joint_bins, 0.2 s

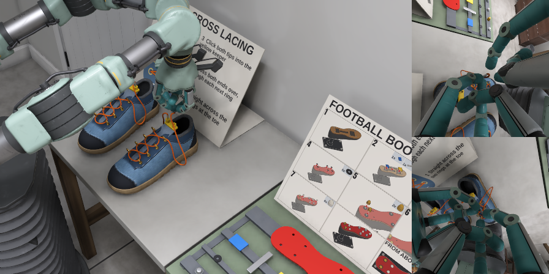R joints 119 -2 -113 40 -82 114 -63, 587 18 233, -5 18 -98, -42 -89 -15, 21, tips 0 28 100, 12 7 147, -12 7 146. L joints 110 26 -103 67 -58 83 -101, 589 38 206, -6 -69 -72, -32 -67 66, 10, tips 0 -29 102, 5 1 144, -5 1 144. Torso joints 199. Base. Camera 533 -887 1000, 10 71 -70, 99 -14 0

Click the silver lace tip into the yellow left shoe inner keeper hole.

124 150 145 163 134 93 165 37 128 128 129 128 128 128 128 128 128 128 128 128 128 128 128 128 30 128 128 128 128 128 128 128 128 128 128 128 128 128
